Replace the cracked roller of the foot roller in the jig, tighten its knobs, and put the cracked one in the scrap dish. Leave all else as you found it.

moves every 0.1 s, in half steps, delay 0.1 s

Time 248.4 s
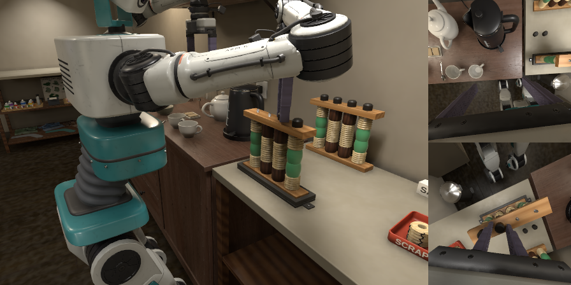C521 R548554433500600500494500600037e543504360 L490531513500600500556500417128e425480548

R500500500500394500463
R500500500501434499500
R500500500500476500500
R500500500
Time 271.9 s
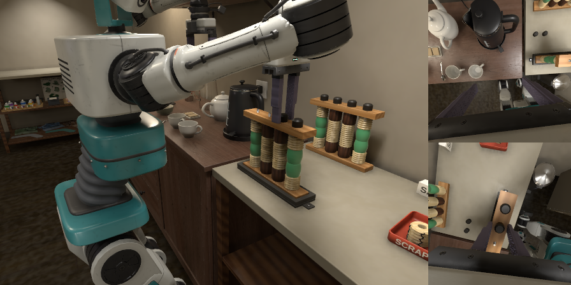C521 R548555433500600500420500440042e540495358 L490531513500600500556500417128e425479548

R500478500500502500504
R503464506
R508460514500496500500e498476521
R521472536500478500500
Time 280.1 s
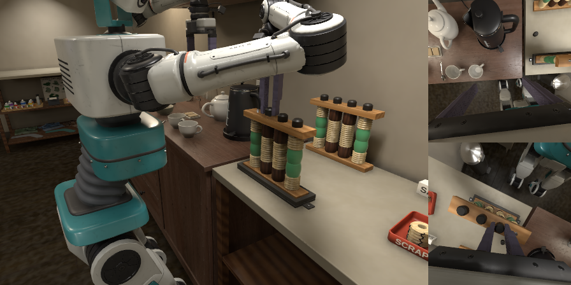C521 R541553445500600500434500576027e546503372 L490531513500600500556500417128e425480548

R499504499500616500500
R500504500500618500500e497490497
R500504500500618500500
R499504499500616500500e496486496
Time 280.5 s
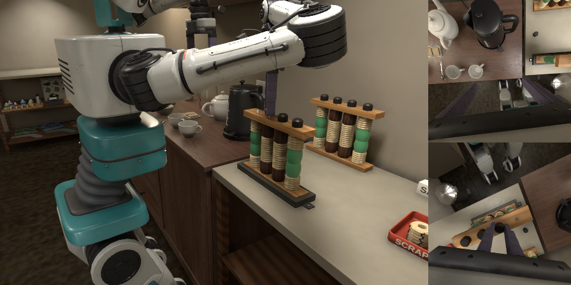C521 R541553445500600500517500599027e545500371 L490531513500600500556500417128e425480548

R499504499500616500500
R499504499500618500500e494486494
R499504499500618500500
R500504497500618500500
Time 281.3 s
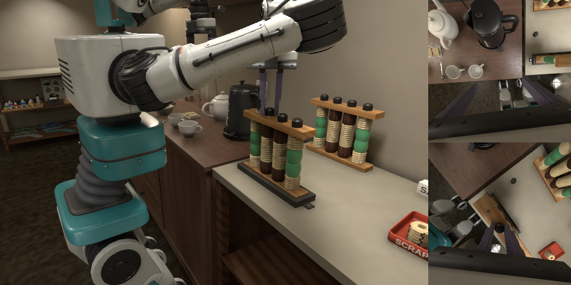C521 R541553445500600500594500465027e543494370 L490531513500600500556500417128e425479548

R499504499499618501500
R499504499499616501500e493482498
R499504499500616500500
R499504499500618500500
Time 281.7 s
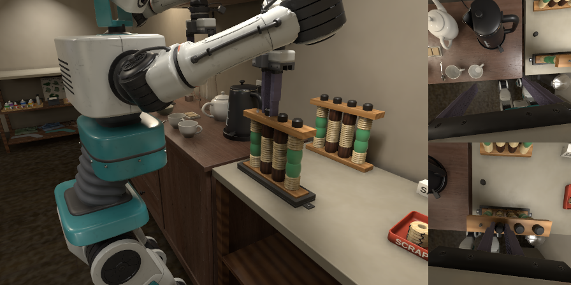C521 R541553445500600500532500405027e541490370 L490531513500600500556500417128e425480548

R499504499500618500500e492482500
R499504499499618501500
R497504500500616500500e490480501
R497504500500616500500
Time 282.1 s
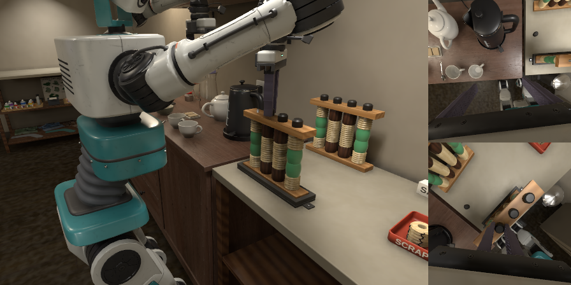C521 R541554445500600500447500415027e540487370 L490531513500600500556500417128e425480548

R497504500500610500510e490480501
R497502500500568500500
R497502500500516500500
R499500501500456500500
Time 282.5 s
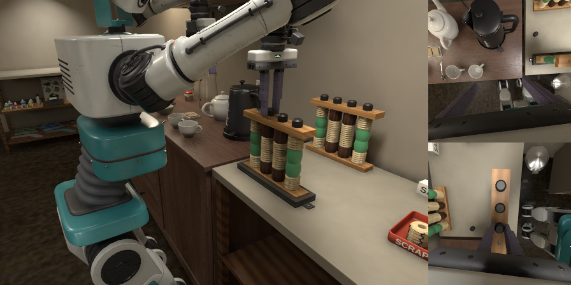C521 R541554445500600500408500462027e538483370 L490531513500600500556500417128e425480548

R500500500500408500500
R500500500500390500500e508516500
R500500500500386500500
R500498500500384500500
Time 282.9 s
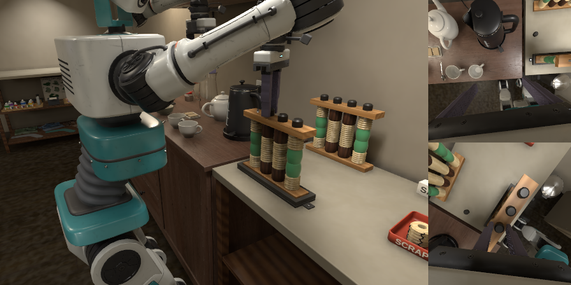C521 R541554445500600500451500413037e539486369 L490531513500600500556500417128e425480548

R500500500500384500500e507516502
R500502500500386500500
R500500500500386500500
R500500500500386500500e506514503
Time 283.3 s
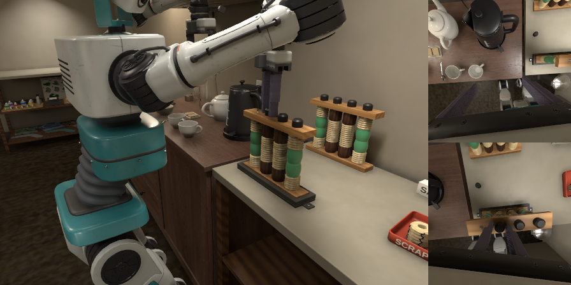C521 R541554445500600501536501407037e541490369 L490531513500600500556500417128e425480548

R500500500499386499500
R500500500499384499500
R500500500500384500500e506512503
R501500499500386500500
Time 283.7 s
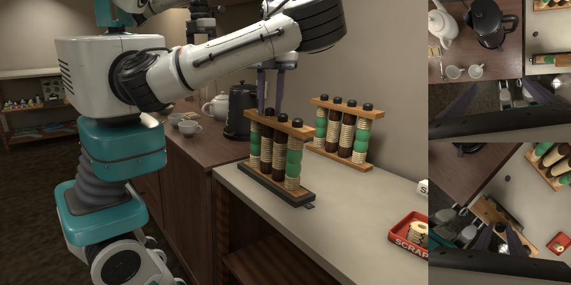C521 R541554445500600500595500469037e543494370 L490531513500600500556500417128e425480548

R500500500500386500500
R500502500500384500500e504512501
R500500500500384500500
R500500500500386500500
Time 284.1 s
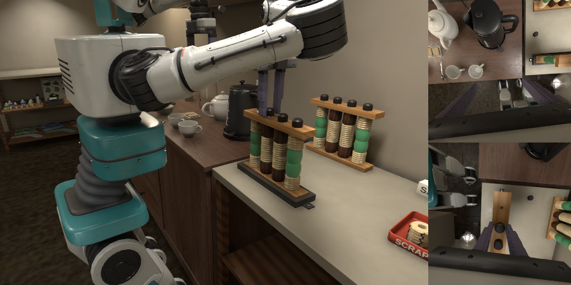C521 R541554445500600500585500553037e544496370 L490531513500600500556500417128e425479548

R500500500500386500500e504514501
R500500500500384500500
R500500500500384500500e503510503
R500500500501386499500
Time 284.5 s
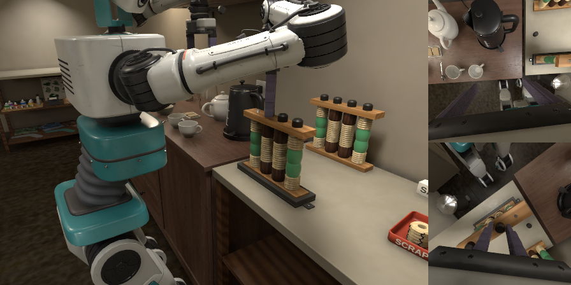C521 R541554445500600500513500599037e545500371 L490531513500600500556500417128e425480548

R500500500501386499500
R500500500500386500500e503508503
R499500501500392500463
R499500501500434500500
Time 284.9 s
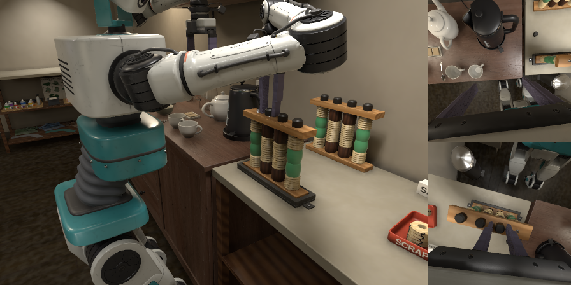C521 R541554445500600500433500574037e545502371 L490531513500600500556500417128e425480548

R500502500500478500500
hold
R500500500500500500500
hold
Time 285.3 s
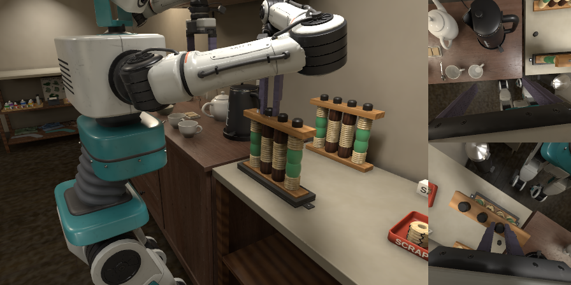C521 R541554445500600500420500560027e546503371 L490531513500600500556500417128e425480548

hold
hold
R500500500500548500500
R500500500500598500500e497490497
R500500500500614500500
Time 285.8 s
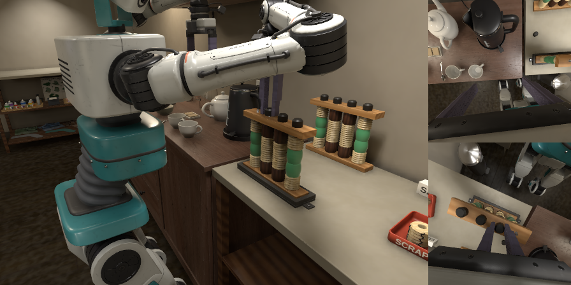C521 R541554445500600500438500578027e546503372 L490531513500600500556500417128e425480548

R500500500500614500500e496484499
R500500500500614500500
R500500500500616500500
R500500500500616500500e496486496
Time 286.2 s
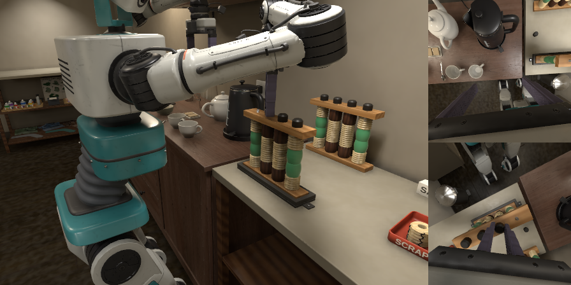C521 R541554445500600500520500598027e545500371 L490531513500600500556500417128e425479548

R501500499500616500500
R500500497500614500500e494484494
R500500497500614500500
R500500497500616500500
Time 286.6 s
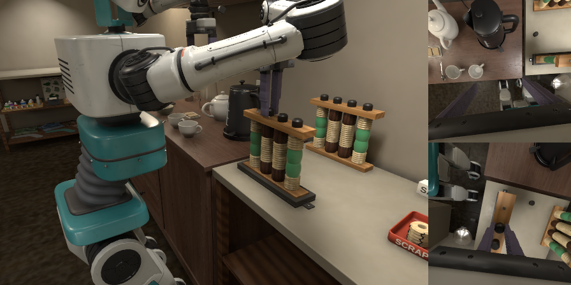C521 R541554445500600500588500548027e544497371 L490531513500600500556500417128e425479548

R500500497500616500500e493484496
R500500497500614500500
R500500497500614500500
R500500497500616500500e493482498
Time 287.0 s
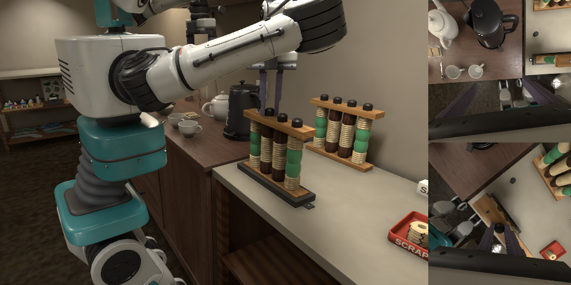C521 R541554445500600500593500463027e543494370 L490531513500600500556500417128e425480548

R499500499500616500500
R499500499500614500500
R499500499499614501500e493482501
R499500499499616501500
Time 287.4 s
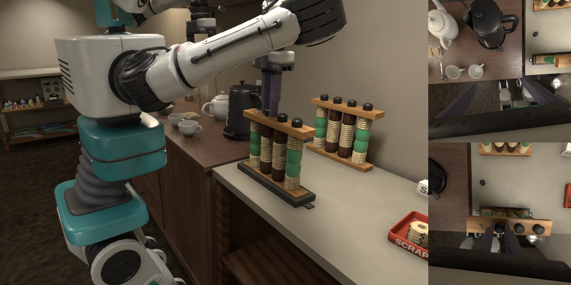C521 R541554445500600501531500405027e542491369 L490531513500600500556500417128e425480548

R499500499500616500500
R497500500500614500500e490478501
R497500500499614501500
R497500500499616501500
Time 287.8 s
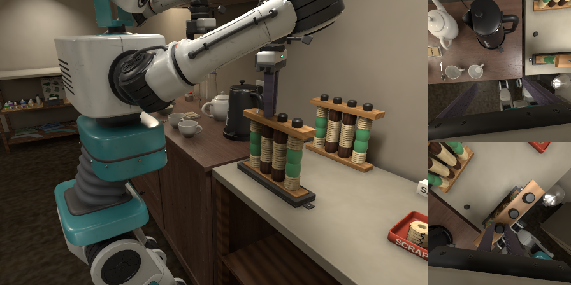C521 R541554445500600500446501416027e540487369 L490531513500600500556500417128e425480548

R497500500500608500510
R497500500500566500500e493486501
hold
hold
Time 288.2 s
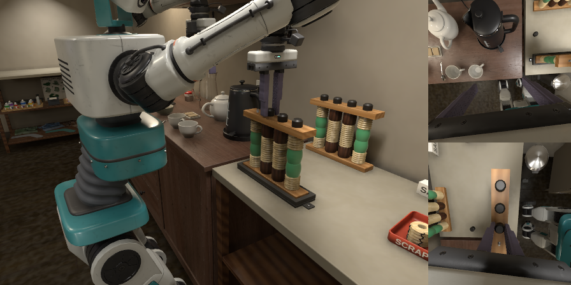C521 R541554445501600500407501463027e538483369 L490531513500600500556500417128e425480548

R499500501500500500500
hold
R500500500500492500500
R500500500499450501500
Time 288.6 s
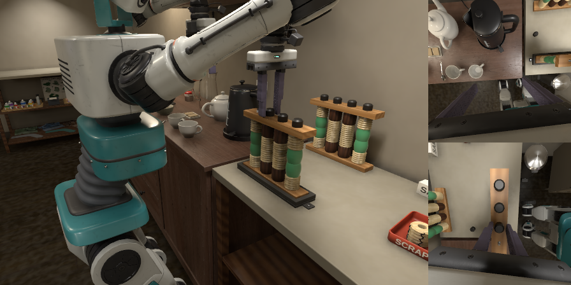C521 R541554445501600500407501463037e538483370 L490531513500600500556500417128e425480548

R500500500499408501500
R500500500500390500500e509516497
R501500499500386500500
R500500500500384500500
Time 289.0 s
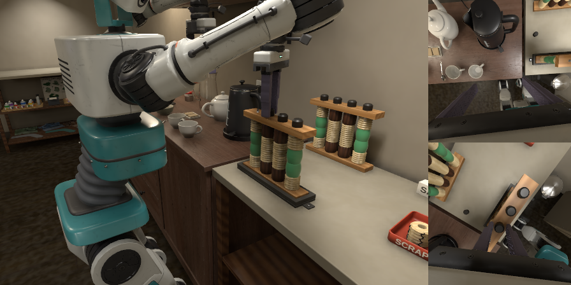C521 R541554445500600500451500413037e540486370 L490531513500600500556500417128e425479548

R500500500500384500500e507518499
R500500500500386500500
R500500500500386500500e506514500
R500500500500384500500
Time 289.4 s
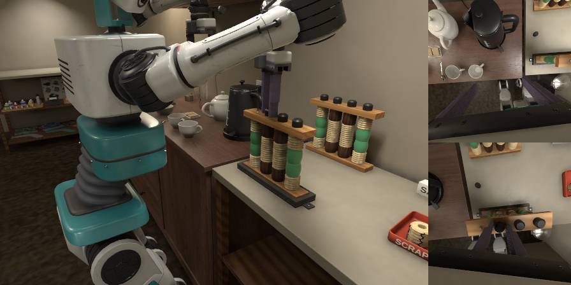C521 R541554445500600500536500407037e541490370 L490531513500600500556500417128e425480548

R500500500500384500500
R500500500500386500500e506514503
R500500500500386500500
R500500500499386499500e504510504
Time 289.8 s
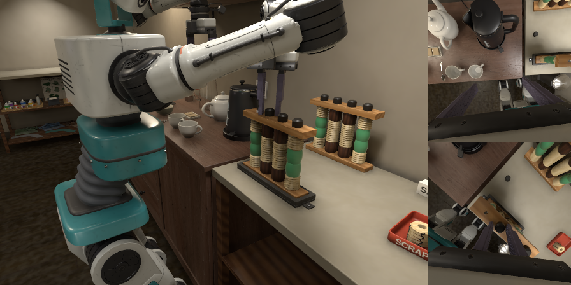C521 R541554445500600501595500468037e543494370 L490531513500600500556500417128e425480548

R500500500499386499500
R500500500500384500500
R500502500500384500500e504512501
R500500500500386500500
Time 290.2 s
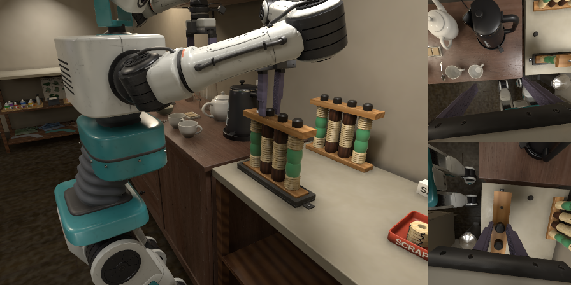C521 R541554445500600500585500553037e544497370 L490531513500600500556500417128e425480548

R500500500500386500500
R501500501500384500500e503510500
R500500500500384500500
R500500500500386500500
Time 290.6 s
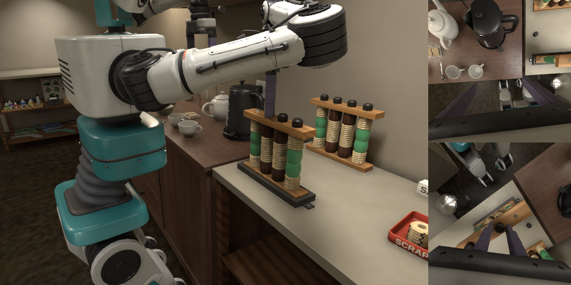C521 R541554445500600500513500599037e545500371 L490532513500600500556500417128e425480548

R500500500500386500500e503510500
R500500500500384500500
R500500500500392500463
R500500500500434500500
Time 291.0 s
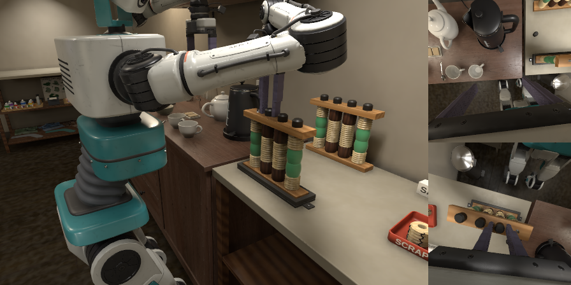C521 R541554445500600500433500574037e546502371 L490531513500600500556500417128e425480548

R500500500500478500500
hold
hold
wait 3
R500500500500548500500e497490497
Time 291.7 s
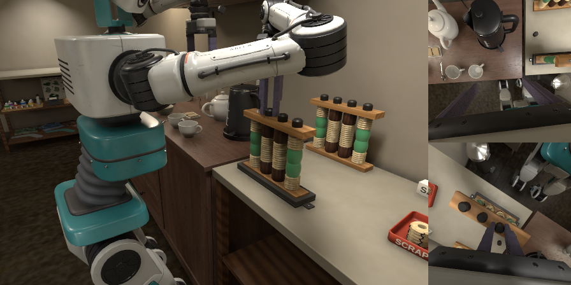C521 R541554445500600500420500560027e546504372 L490531513500600500556500417128e425480548

R500500500500598500500
R500500500500614500500
R500500500500614500500e496486496
R500500500500614500500
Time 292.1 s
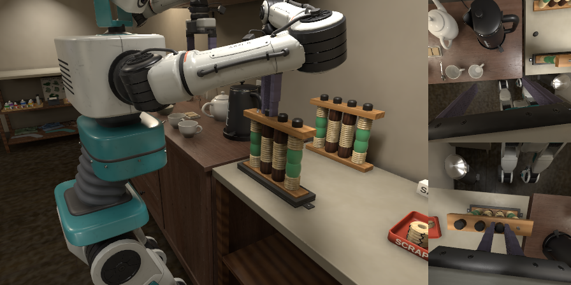C521 R541554445500600500466500594027e545502371 L490531513500600500556500417128e425480548

R500500500500616500500
R501500499500616500500e496486496
R501500499500616500500
R500500497500614500500e494484497
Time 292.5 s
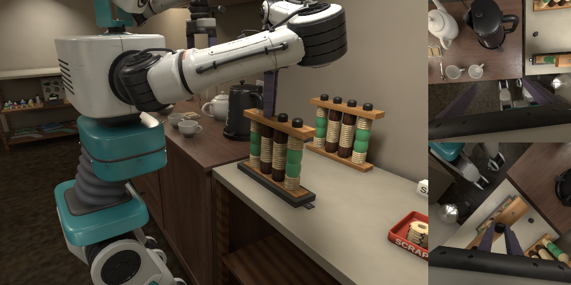C521 R541554445500600500551500586027e545499371 L490531513500600500556500417128e425480548

R500500497500614500500
R500500497500616500500
R500500497500616500500e494484497
R500500497500614500500
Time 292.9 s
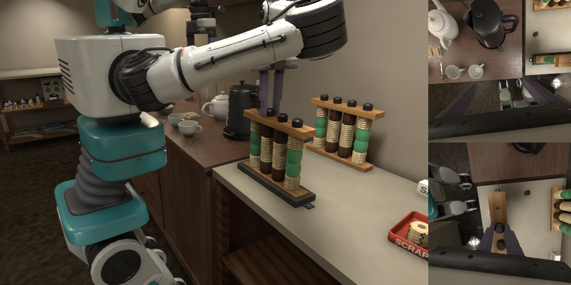C521 R541554445500600500599500516027e544496370 L490531513500600500556500417128e425480548

R499500499500614500500
R499502499499616501500e493482498
R499502499499616501500
R499500499500614500500
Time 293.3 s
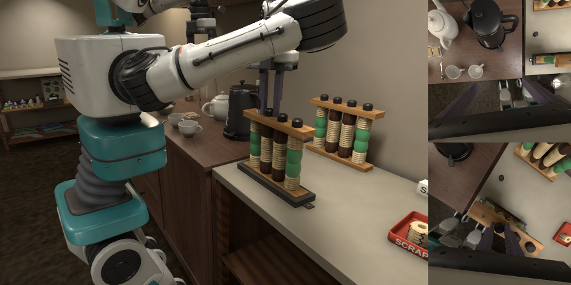C521 R541554445500600501575500434027e542492370 L490531513500600500556500417128e425480548

R497502497500614500500e493484498
R499502499499616501500
R499502499499616501500
R497502500499614501500e492480500
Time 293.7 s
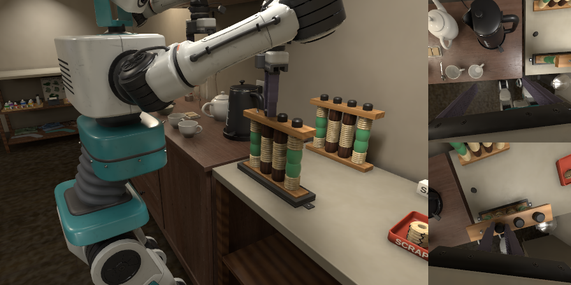C521 R541554445500600500498501400027e541489369 L490531513500600500556500417128e425480548

R497500500500614500500
R497502500500614500500
R497502500500606500510e490480501
R497500500500566500500
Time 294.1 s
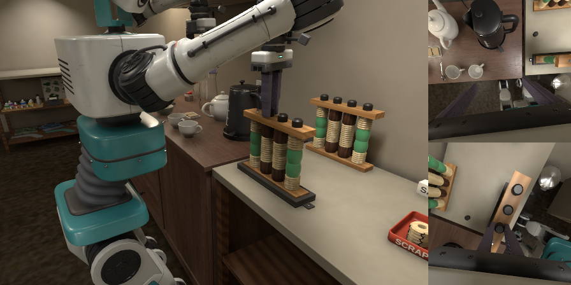C521 R541554445500600500422500438027e539485370 L490531513500600500556500417128e425480548

R497500500500524500500
hold
hold
R501500501
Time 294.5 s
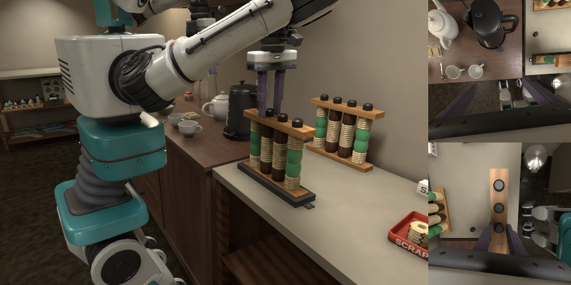C521 R541554445500600500407500464037e538483370 L490531513500600500556500417128e425480548

R501500501500490500500
R500500500500450500500
R500500500500408500500
R500500500500390500500e509518497
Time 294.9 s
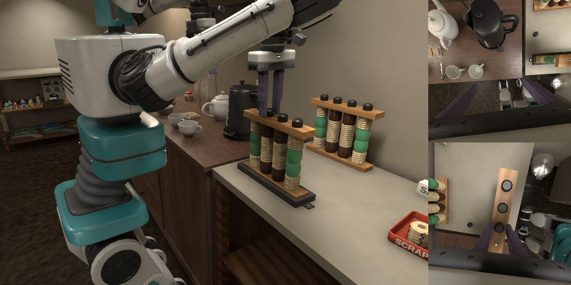C521 R541554445500600500420500441037e539484370 L490531513500600500556500417128e425480548

R501500499500386500500
R500500500499384501500e507516502
R500502500500386500500
R500500500500386500500
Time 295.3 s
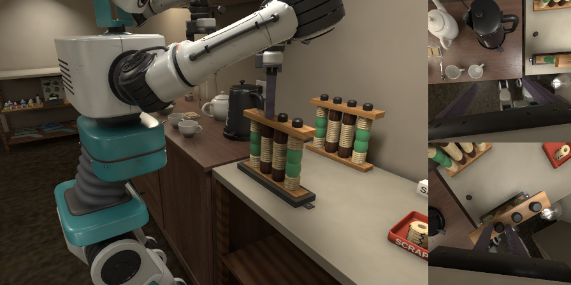C521 R541554445500600500494500400037e541488369 L490531513500600500556500417128e425480548

R500500500500384500500e507514502
R500500500500384500500
R500500500500386500500
R500500500499386499500e506512503
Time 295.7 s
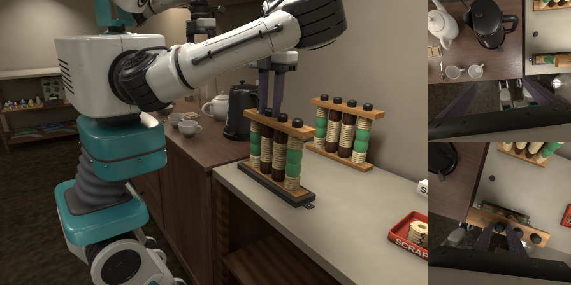C521 R541554445500600501573501431037e542492369 L490531513500600500556500417128e425479548

R500500500499386499500
R500500500500384500500e504512501
R500500500500384500500
R500502500500386500500
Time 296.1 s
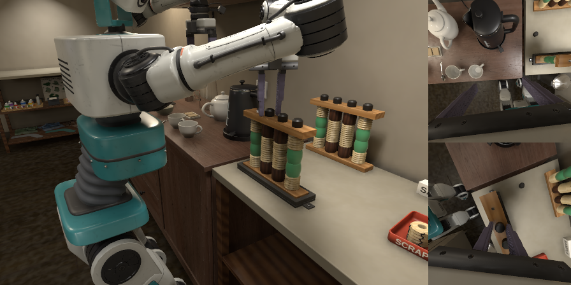C521 R541554445500600500599500512037e543495370 L490532513500600500556500417128e425480548

R500500500500386500500e503508503
R500500500500386500500
R500500500500384500500
R500500500500384500500
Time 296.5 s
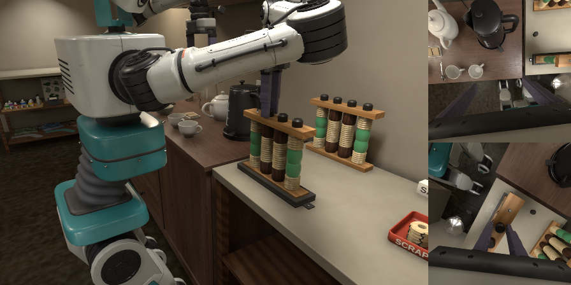C521 R541554445500600500555500584037e544498370 L490531513500600500556500417128e425480548

R500500500500386500500e503510500
R500500500500386500500
R500500500501392499463
R500500500500434500500
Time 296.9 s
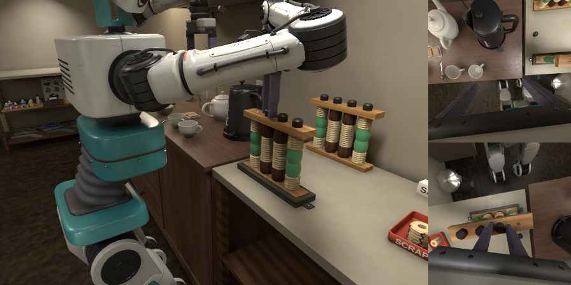C521 R541554445500600500471500596037e545501371 L490531513500600500556500417128e425480548

R500500500500478500500
hold
R500500500500508500500e497490497
R500500500500548500500
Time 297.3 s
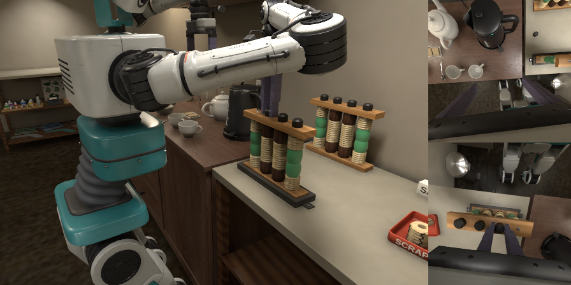C521 R541554445500600500454500589027e546503371 L490531513500600500556500417128e425480548

R500500500500592500500
R500500500500612500500
R500500500500616500500e496486496
R501500499500616500500
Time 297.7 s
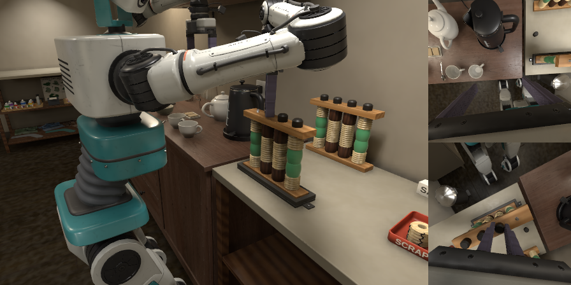C521 R541554445500600500520500598027e545501371 L490531513500600500556500417128e425480548

R501500499500614500500e494484497
R500500497500614500500
R500500497500616500500
R500500497500616500500e494484497
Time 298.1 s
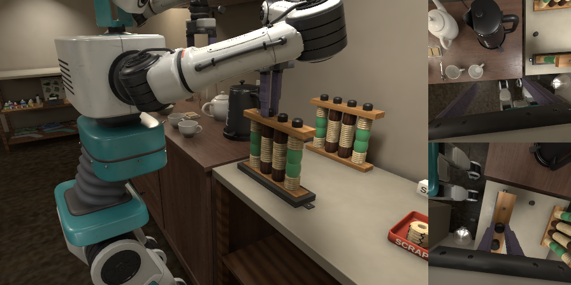C521 R541554445500600500588500547027e544497371 L490532513500600500556500417128e425480548

R500500497500614500500
R500500497500614500500
R500500497500616500500e494484497
R499500499500616500500
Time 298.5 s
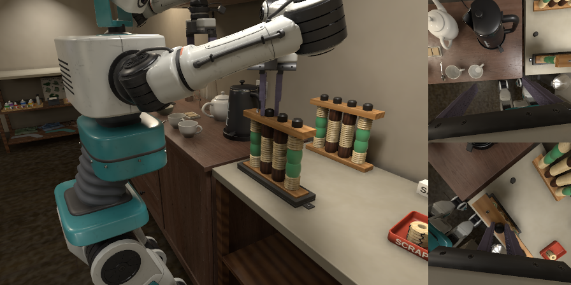C521 R541554445500600500593500463027e543495370 L490531513500600500556500417128e425480548

R499500499500614500500
R499500499500614500500e493482498
R499500499499616501500
R499500499499616501500
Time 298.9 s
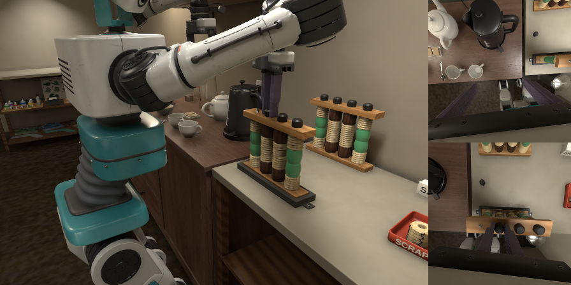C521 R541554445500600500530500405027e542491370 L490531513500600500556500417128e425479548

R497500500500614500500e492480500
R497500500500614500500
R497500500500616500500
R499500501499616501500e490480501
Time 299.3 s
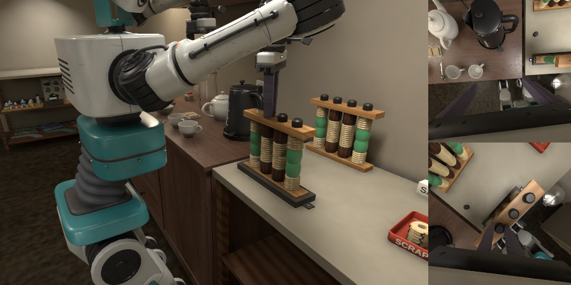C521 R541554445501600500446501416027e540487369 L490531513500600500556500417128e425479548

R499500501499606501500
R497500500500566500500
hold
hold
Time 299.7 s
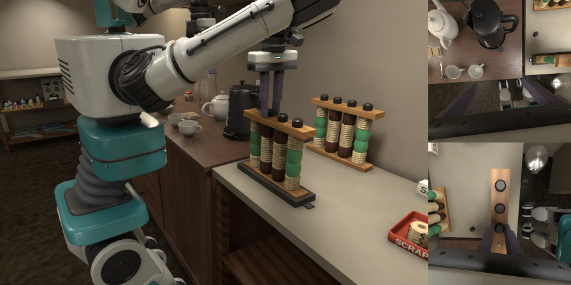C521 R541554445500600500407500463027e538484370 L490531513500600500556500417128e425480548

R499500501500500500500
hold
R499500501500500500510
hold
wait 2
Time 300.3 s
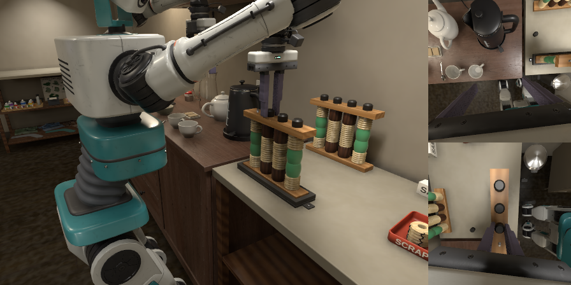C521 R541554445500600500407500464035e538484370 L490531513500600500556500417128e425480548

R500500500500490500500
R500500500500452500500
R500500500500414500500e506512497
R500500500500396500500
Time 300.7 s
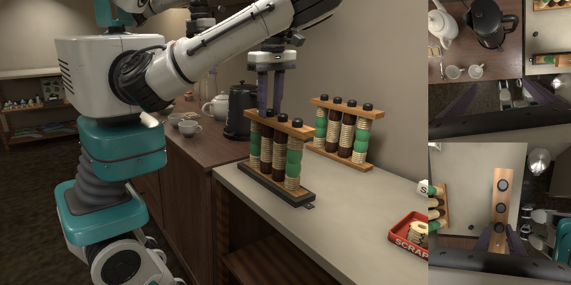C521 R541554445500600500414500449037e539485370 L490531513500600500556500417128e425480548

R500500500500392500500
R500500500500392500500e507514502
R501500501500392500500
R500500500500392500500
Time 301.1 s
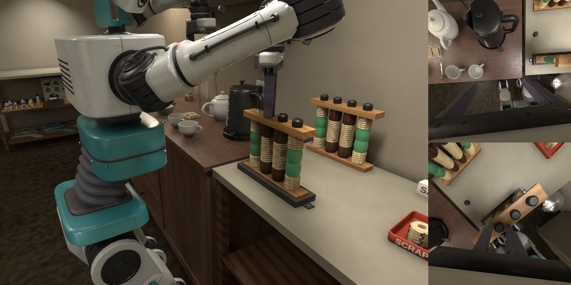C521 R541554445500600500477500403037e541488369 L490531513500600500556500417128e425480548

R500502500500392500500e506514500
R501500499500390500500
R500500500500390500500
R500500500500392500500e506514503
